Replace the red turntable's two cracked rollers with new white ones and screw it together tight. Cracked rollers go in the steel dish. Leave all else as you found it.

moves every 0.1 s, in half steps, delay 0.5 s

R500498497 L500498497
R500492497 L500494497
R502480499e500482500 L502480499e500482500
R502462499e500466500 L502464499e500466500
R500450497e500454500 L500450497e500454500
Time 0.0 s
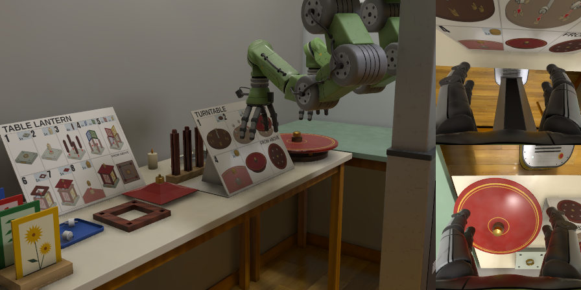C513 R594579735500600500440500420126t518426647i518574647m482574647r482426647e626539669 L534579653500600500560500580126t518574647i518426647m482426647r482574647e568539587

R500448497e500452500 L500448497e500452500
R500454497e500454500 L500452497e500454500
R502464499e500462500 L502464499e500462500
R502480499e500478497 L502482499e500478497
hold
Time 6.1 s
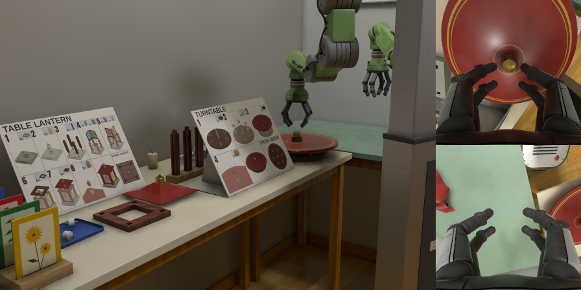C513 R670564781500600500415500447050t518467646i518533646m482533646r482467646e676524707 L581591756500600500594500465039t518527647i518472647m482472647r482528647e589529679

L502540501t500485495i500520493m500520493r500480493
L501522498t500499500i500501500m500501500r500499500
L500506496
Lt500508502i500491503m500490503r500510503
Lm500496501r500504501
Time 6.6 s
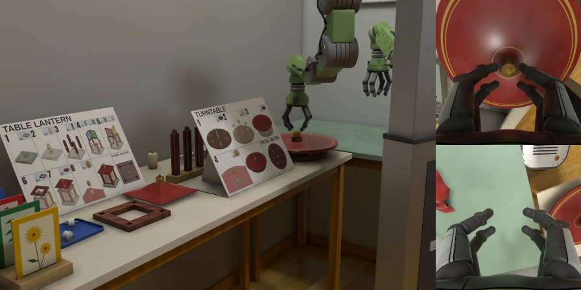C513 R670564781500600500415500447050t518467646i518533646m482533646r482467646e676524707 L581597757500600500594500465031t518523647i518476647m482476647r482524647e589530680

Lt500497500i500502500m500502500r500498500
Lt500490500i500509500m500509500r500491500
Lt500497499i500505499m500505499r500495499
Lt500486494i500522491m500522491r500478491
Lt500497500i500502500m500502500r500497500
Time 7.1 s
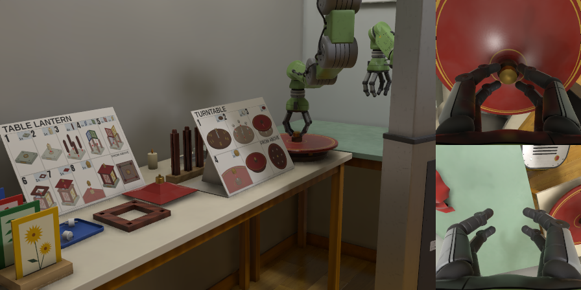C513 R670564781500600500415500447050t518467646i518533646m482533646r482467646e676524707 L582601757500600500594500465029t518523646i518478646m482478646r482523646e589532680

Lt500504502i500496502m500500502r500500502
Lt500497499i500508498m500505499r500495499
Lt500482490i500528485m500526485r500474485
Lt500470481i500542470m500539471r500461471
R499498497 Lt500473484i500539473m500533477r500467476
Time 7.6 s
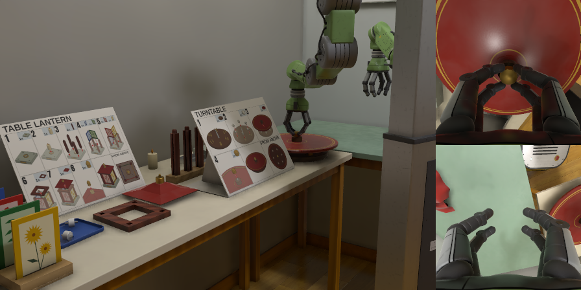C513 R670564781500600500415500447050t518467646i518533646m482533646r482467646e676524707 L581602758500600500594500465010t519513645i518487645m482490643r482510644e589532680

L501494498500492500500i500540471m500531478r500464474
L501494498500452500500t498474484i500542470m500533476r500462473
L501494498501406498500t498474483i500543468m500534474r500462471
L501494498499384497500t497477485r500461471
L503496499501378498500t497489494i500539473m500530478r500463475
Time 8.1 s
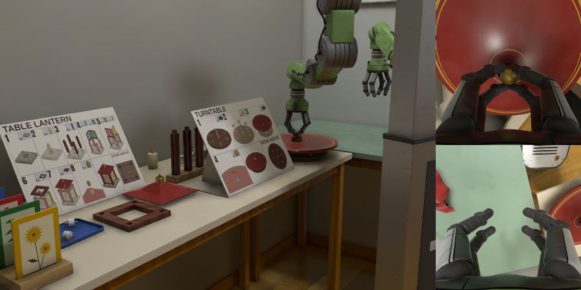C513 R670564781500600500415500447050t518467646i518533646m482533646r482467646e676524707 L581602757500600500594500465004t520509643i518489644m482497641r482507643e589532680

L503496499500378500500t497494498i500532481m500523486r500470483
L502496501500380500500t497498500i500527486m500518490r500475487
L499496502500378500500t497502502i500521490m500512494r500481491
L499498502500380500500t497505504i500516494m500508497r500486495
L499498502500380500500t497507504i500512495m500505498r500489496
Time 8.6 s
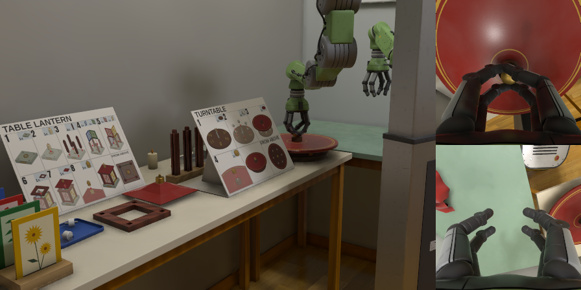C513 R670564781500600500415500447050t518467646i518533646m482533646r482467646e676524707 L581602757500600500595500531000t521497638i518490645m482498642r482508644e589534680

L497498501500380500500t497508505i500509496m500502499r500492497
L497500501500380500500t497509505i500507497m500501500r500494498
L496500500500380500500t497510506i500505498m500500501r500496499
L496500500500380500500i500505498m500499500r500497499
L494502499500378500500t497510505i500504498m500499500r500498499
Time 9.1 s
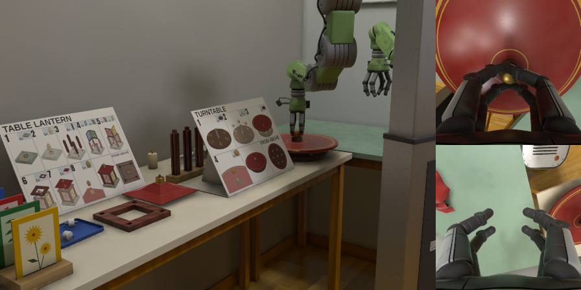C513 R670564781500600500415500447050t518467646i518533646m482533646r482467646e676524707 L582601757500600500514500599000t521498640i518490646m482496644r482509646e589537680

L494502499500380500500t497510505m500499500r500499499
L493502496500380500500i500503499m500498501
L493502496502380501500
L494502494500380500500t497511505i500503499
L495502492500380500500i500503499r500500499
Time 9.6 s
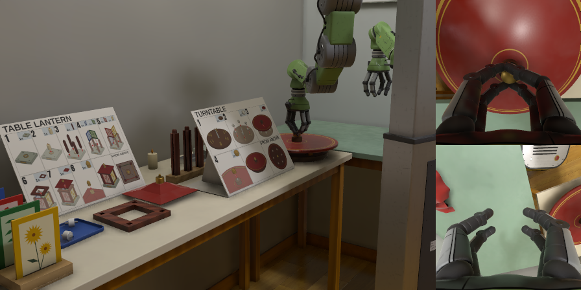C513 R670564781500600500415500447050t518467646i518533646m482533646r482467646e676524707 L582601758500600500418500557000t521500641i518489647m482494645r482509646e589539681

L495502492500378500500r500499500
L496504491500378500500r500499500
L496504491500380500500i500502499m500499500r500499500
L498504492500380500500
L499504490498380499500
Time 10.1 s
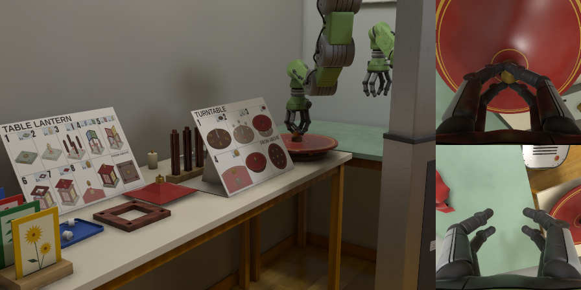C513 R670564781500600500415500447050t518467646i518533646m482533646r482467646e676524707 L582601758500600500412500452000t521501641i518488647m482492646r482509646e589542681

L499504490498380499500
L501504491498388499500
L502504492500428500500
hold
hold
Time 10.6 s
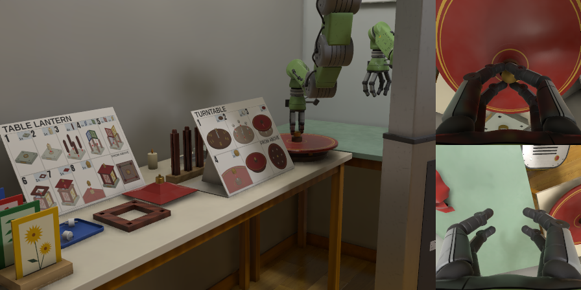C513 R670564781500600500415500447050t518467646i518533646m482533646r482467646e676524707 L581600758500600501515501401000t521502642i518488647m482491646r482510647e589544681

L504504493497500501500
hold
L504506493498500499500
hold
hold
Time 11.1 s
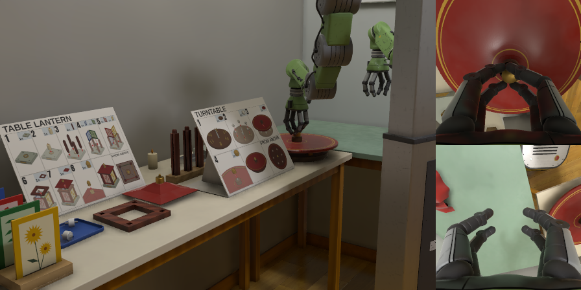C513 R670564781500600500415500447050t518467646i518533646m482533646r482467646e676524707 L581600758500600501564501423000t521502642i518488647m482491646r482510647e589545681

Lt498509504r500499499
L504504493498502499500t498513505i500497500m500495501r500504500
Lt498520505i500489500m500487501r500512500
L505506491497504501500t498525505i500484500m500482501r500517500
L502508492t499522503m500485500r500515500
L499500497500510500500t499510501r500509500
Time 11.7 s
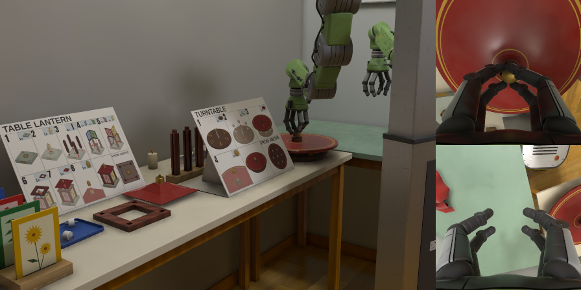C513 R670564781500600500415500447050t518467646i518533646m482533646r482467646e676524707 L581600758500600501564501423000t521502642i518488647m482491646r482510647e589544681

L499498497500548500500t499503500
L499500497500590500500r500501500
L499500497500612500500
L499500497500616500500t500499500
L499498497500616500500
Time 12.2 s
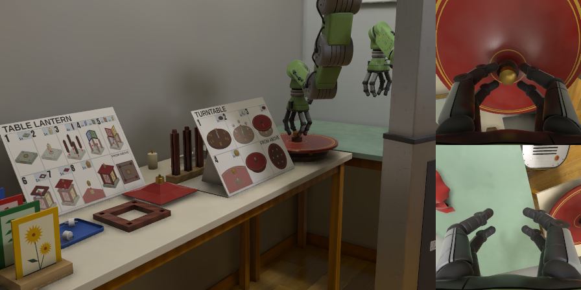C513 R670564781500600500415500447050t518467646i518533646m482533646r482467646e676524707 L582601758500600500562500422038t519528647i518474647m482474647r482527647e589545681

L499498497500616500500
L499498497500616500500
L499500497500616500500
L499500497500616500500
L499500497500614500500
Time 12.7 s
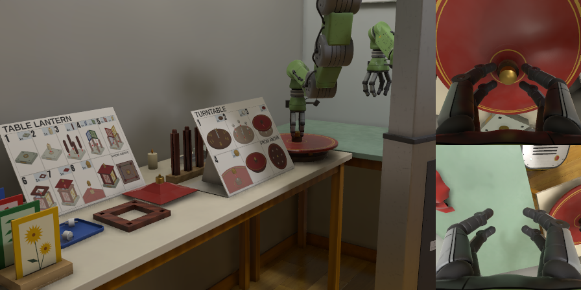C513 R670564781500600500415500447050t518467646i518533646m482533646r482467646e676524707 L582601758500600500470500405040t518529647i518472647m482471647r482529647e589543681

L499498497501614498500
L501498498501616498500
L503498502502616501500
L509500505502616501500
L512498503500616500500
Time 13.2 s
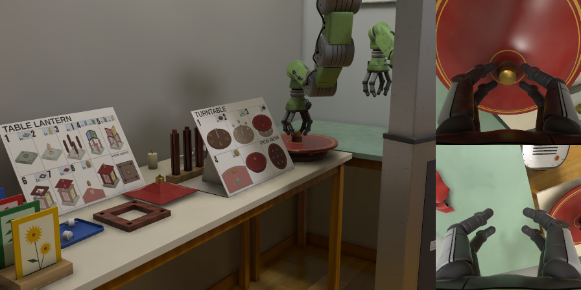C513 R670564781500600500415500447050t518467646i518533646m482533646r482467646e676524707 L581601758500600500404500471040t518528647i518472647m482471647r482529647e589542681

L514498499500616500500
L516500493502616501500
L515500488502614501500
L509500482500614500500
L500498481500616500500
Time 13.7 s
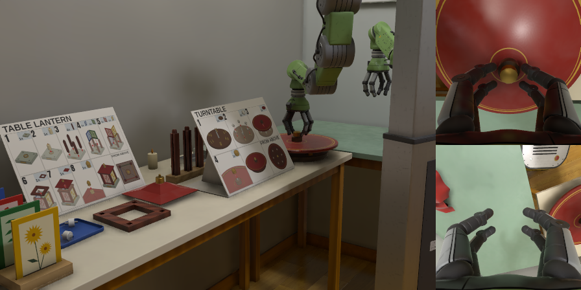C513 R670564781500600500415500447050t518467646i518533646m482533646r482467646e676524707 L583601759500600500436500577040t518528647i518472647m482471647r482529647e589540682

L493498481500616500500
L489500484500608500500
Re499502502 L492500490500568500500e497486493
hold
L499498497500504500500
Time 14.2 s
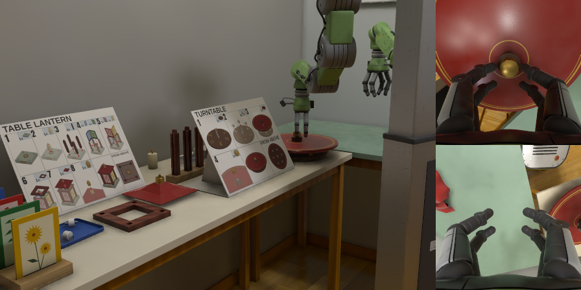C513 R670564781500600500415500447050t518467646i518533646m482533646r482467646e676524707 L586601756500600500537500593040t518528647i518472647m482471647r482529647e591539679

hold
hold
Lt500496500i500504500m500503500r500497500
Lt500491500i500506500m500509500r500491500
Lt500494500i500506500m500511500r500489500
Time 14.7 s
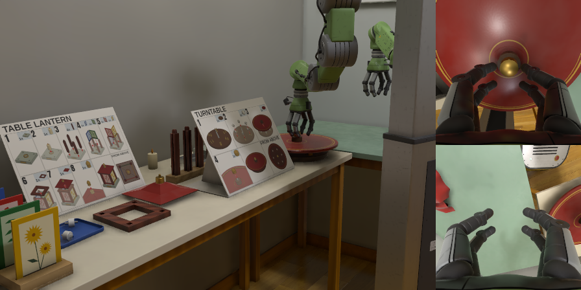C513 R670564781500600500415500447050t518467646i518533646m482533646r482467646e676524707 L584601754500600500578500562040t518528647i518472647m482471647r482529647e590537677

Li500506500m500506500r500494500
Lt500498499i500503499
Lt500490497i500512496m500509496r500491496
Lt500483494i500522491m500520492r500480492
Lt500478491i500529487m500525488r500475488
L500498500500492500500m500517492r500483492
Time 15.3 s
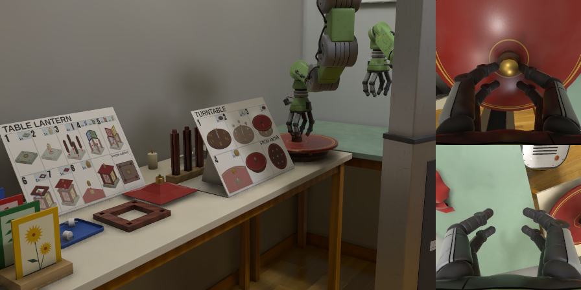C513 R670564781500600500415500447050t518467646i518533646m482533646r482467646e676524707 L584601754500600500578500562030t518523647i518477647m482478647r482522647e590537677

L505498503502454501500t500477491i500529487m500513494r500487494
L508498510502412501500t500478491
L506496513500390500500
L503496514501386498500
L501498514500386500500
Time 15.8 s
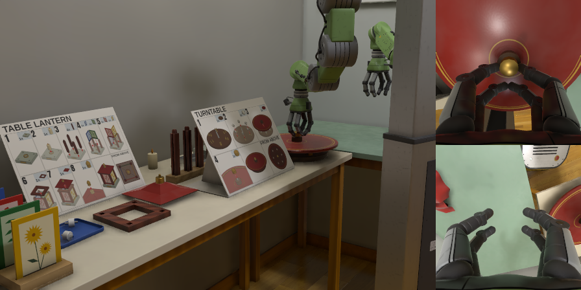C513 R670564781500600500415500447050t518467646i518533646m482533646r482467646e676524707 L584601754500600500578500562026t518521647i518479646m482494641r482506641e590537677

L496496514500388500500
L493496512500388500500
L488498512500386500500
L488498509500386500500
L485496505500386500500
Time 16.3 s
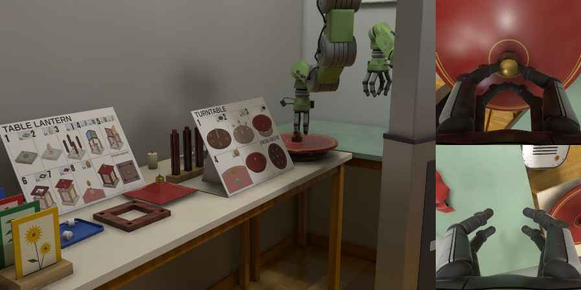C513 R670564781500600500415500447050t518467646i518533646m482533646r482467646e676524707 L586601757500600500515500599025t518521647i518479646m482494642r482505642e591538680

L482496503500386500500
L482498498500388500500
L482498496500388500500
L482498491500386500500
L484496488500386500500
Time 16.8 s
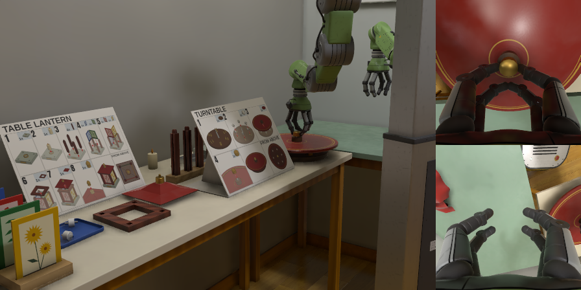C513 R670564781500600500415500447050t518467646i518533646m482533646r482467646e676524707 L584601762500600500416500554025t518521647i518479646m482494642r482505642e590539684

L486496484500388500500
L490498482498388499500
L491498480498386499500
L496496479500386500500
L499498478500388500500
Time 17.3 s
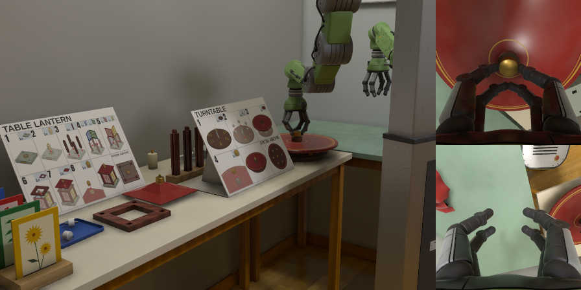C513 R670564781500600500415500447050t518467646i518533646m482533646r482467646e676524707 L580601762500600501407500464025t518521646i518479646m482494642r482505642e588540685

L504498479501388498500
L505498480499394497500
L506498487498434499500
L503498495500476500500
L502496497500496500500t501479492i499530487
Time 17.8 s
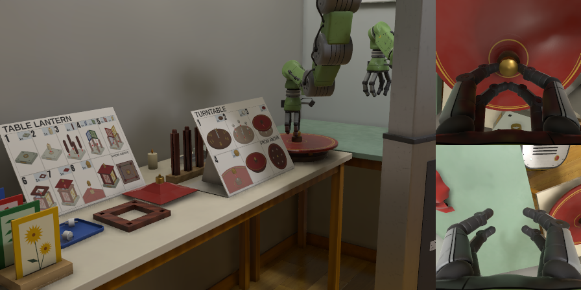C513 R670564781500600500415500447050t518467646i518533646m482533646r482467646e676524707 L577601758500600500485500401025t518521646i518479647m482494642r482505642e588543681

L501496498i499530487
Li499530487
Lt500484494i499523491m500510495r500490495
Lt500494498i500508498m500503499r500497499
L501498498500502500500t500501500i500499500m500499500r500501500
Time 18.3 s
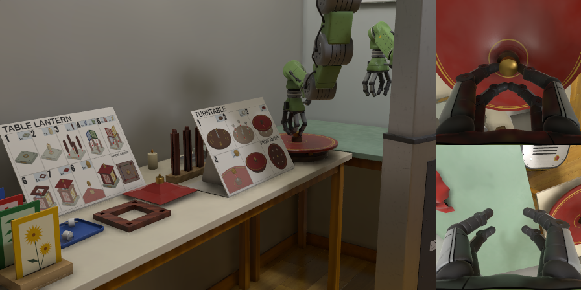C513 R670564781500600500415500447050t518467646i518533646m482533646r482467646e676524707 L578601755500600500553500415025t518520646i518479647m482494642r482505642e588545678

Li500499500m500499500r500501500
L500498500500510500500t500501500i500499500m500498500r500502500
L497498505500548500500t500502500i500499500m500498500r500502500
L495498511500588500500t500505499i500495499m500492501r500508501
L496500514501606498500t500507499i500493499m500484503r500516503
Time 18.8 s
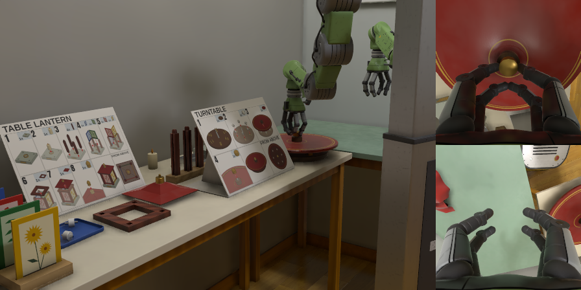C513 R670564781500600500415500447050t518467646i518533646m482533646r482467646e676524707 L578601755500600500553500415028t518522647i518477647m482493642r482507642e588545679

L501500514501610498500t500504500i500496500m500484504r500516504
L503498514502612501500i500499500m500488503r500512503
L507498511502612501500m500493501r500507501
L510498511500612500500
L514498508500610500500m500498500r500502500
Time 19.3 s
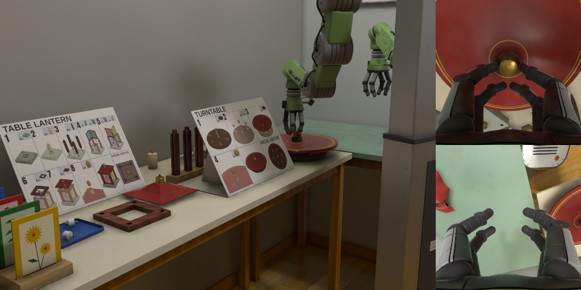C513 R670564781500600500415500447050t518467646i518533646m482533646r482467646e676524707 L577601757500600500511500401036t518526647i518474647m482488643r482512643e588543680

L515498507502610501500
L516500501502612501500
L515498498500612500500
L517498496500612500500
L517500492500612500500
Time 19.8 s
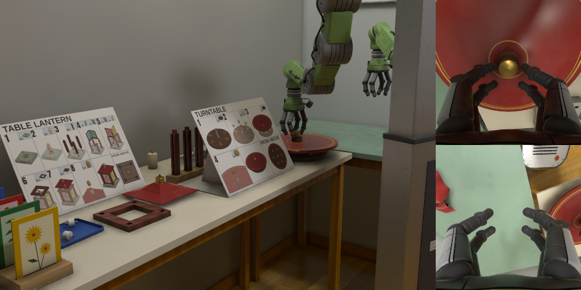C513 R670564781500600500415500447050t518467646i518533646m482533646r482467646e676524707 L579601762500600500415500448041t518529647i518471647m482472646r482528646e588540685

L515498488500610500500
L513498487500610500500
L510500483500612500500
L506498483500612500500
L503498480500612500500
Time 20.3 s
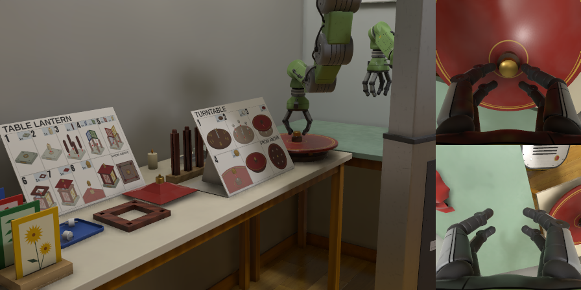C513 R670564781500600500415500447050t518467646i518533646m482533646r482467646e676524707 L583601762500600500407500537041t518529647i518471647m482472646r482528646e589539685

L500498481500612500500
L497500482500610500500
L493500481500612500500
L490500482500604500500
L492498490501566498500
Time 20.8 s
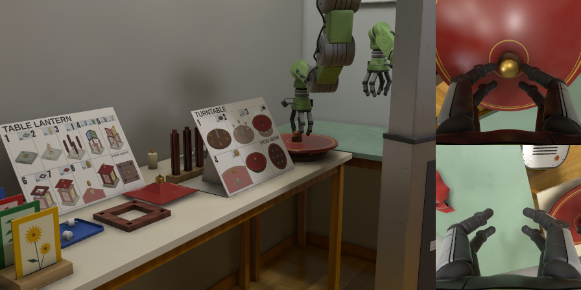C513 R670564781500600500415500447050t518467646i518533646m482533646r482467646e676524707 L586601758500600500484500599041t518529647i518471647m482472646r482528646e591539681

hold
L499500497500504500500
hold
Lt500497500i500503500m500502500r500498500
L499498497t500491500i500508500m500508500r500492500
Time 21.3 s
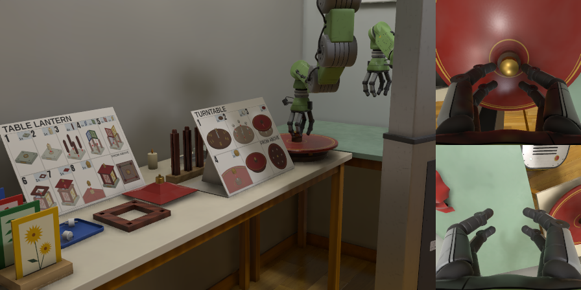C513 R670564781500600500415500447050t518467646i518533646m482533646r482467646e676524707 L585601754500600500575500566041t518529647i518471647m482472646r482528646e590538677

Lt500496500i500503500m500502500r500498500
Lt500494498i500509498m500509498r500491498
Lt500488495i500518494m500517494r500483494
Lt500481492i500527489m500526489r500474489
L501498498500492500500
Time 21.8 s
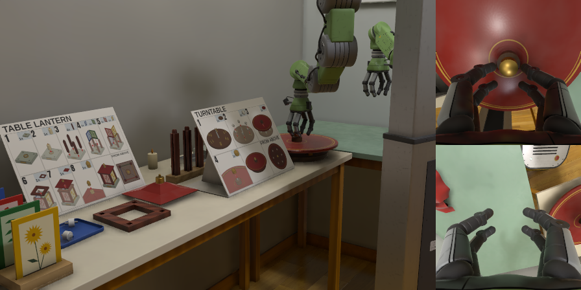C513 R670564781500600500415500447050t518467646i518533646m482533646r482467646e676524707 L585601754500600500576500565038t518527647i518473647m482473646r482527646e590538677

L505498503500454500500t500480493i500527489m500512496r500488496
L508496510500412500500
L508496514500390500500r500490496
L505498515502388501500m500510495
L501498514502388501500
